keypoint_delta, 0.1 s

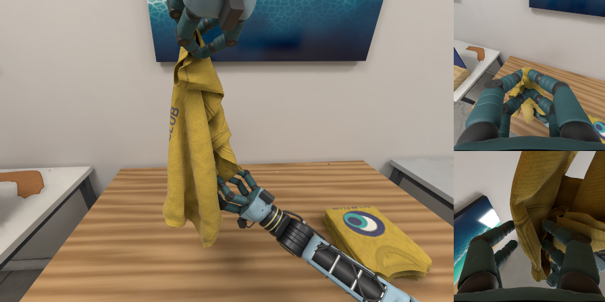R -12 287 407, -78 -50 37, -43 0 -90, 40, tips 19 -28 131, 19 28 131, -19 28 131, -19 -29 131. L -42 -13 345, -35 50 79, 92 0 40, 0, tips 18 4 131, 19 -10 133, -19 -4 131, -19 5 131. Base. Head 3 27. Camera 568, 0 46 89, 100 0 0

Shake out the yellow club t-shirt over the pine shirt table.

R500500500496500492504500508t500506500i500495500m500495500r500505500 L500500500500500500500500500t501472481i500542469m500537469r500463470 E500501
